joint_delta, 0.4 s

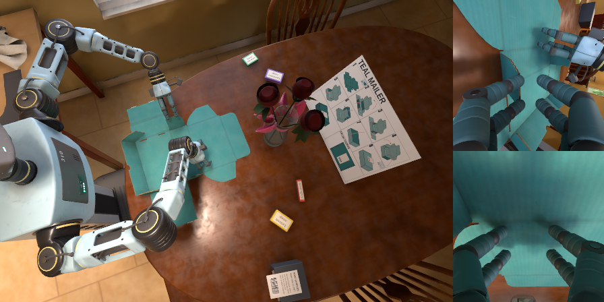R joints 105 10 -124 89 89 -55 -11, 521 -17 769, 29 0 -96, -1 100 0, 49, tips 18 -33 131, 19 33 131, -19 33 131, -19 -33 131. L joints 87 71 -105 101 143 -54 94, 452 182 834, 2 -81 -58, 1 -58 81, 15, tips 19 18 131, 19 -13 129, -19 -12 129, -19 18 131. Torso joints 578. Base. Camera 511 -299 1825, 10 25 -96, 94 -34 1

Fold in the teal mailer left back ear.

R492496493497489510508503t501500500i500502500m500500500r500500500 L544423457543447588606509t500500501i500491504m500492503 T499 B500500500
